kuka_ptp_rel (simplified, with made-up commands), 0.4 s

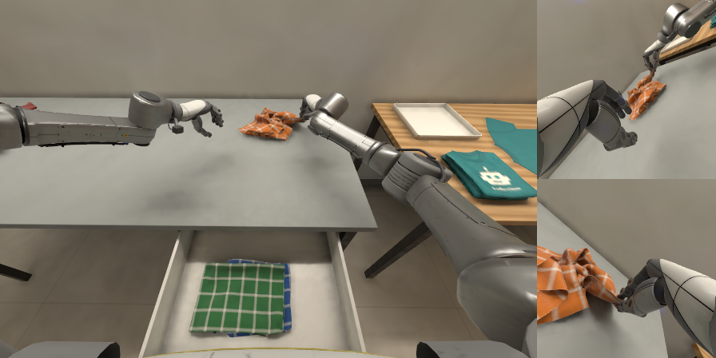R joints 61 28 -54 55 30 -30 40, 931 -158 873, 40 10 -91, 88 23 41, 0, tips 17 41 136, 26 55 136, 6 54 137, -11 51 131. L joints 80 66 -102 91 -6 0 102, 754 199 933, 29 -23 -93, -72 58 -37, 37, tips 14 -24 134, 25 -77 135, 6 -77 135, -11 -78 131. Torso joints 668. Base. Head 0 49. Camera 136 1 1363, 66 0 -75, 0 -100 0

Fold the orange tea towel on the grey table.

R: PTP_REL {A1 -2.28, A2 4.28, A3 0.95, A4 7.55, A5 -0.05, A6 -2.25, A7 0.23}
L: PTP_REL {A1 -0.06, A2 -0.04, A3 0.04, A4 -0.09, A5 0.01, A6 0.06, A7 -0.02}
